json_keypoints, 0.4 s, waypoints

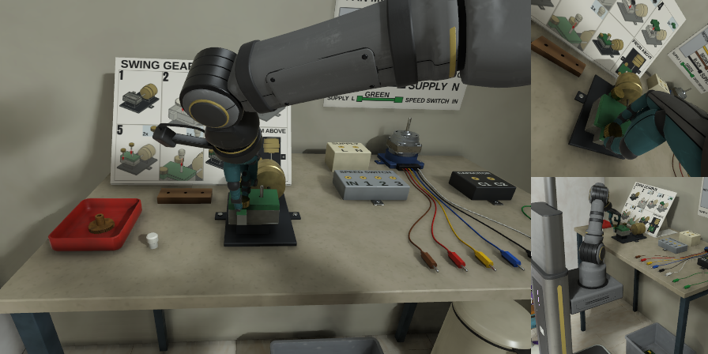R 395 319 938, 0 0 -100, 93 -37 0, 10, tips 12 23 104, 14 53 105, 6 37 52. Base. Camera -33 319 1179, 90 -8 -42, -7 -100 4
{"arm": {"points": [395.0, 318.2, 1057.8, 381.5, 324.1, 937.8, 408.9, 313.1, 937.8], "thumb": [12.1, 23.2, 103.9], "index": [13.5, 53.3, 105.0], "middle": [5.8, 37.4, 52.4]}, "base": [0.0, 0.0, 0.000]}

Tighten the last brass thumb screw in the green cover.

{"arm": {"points": [394.7, 318.5, 1058.2, 385.5, 322.7, 938.2, 403.6, 314.2, 938.1], "thumb": [18.2, 49.5, 93.7], "index": [18.0, 26.9, 91.8], "middle": [5.7, 37.5, 52.3]}}
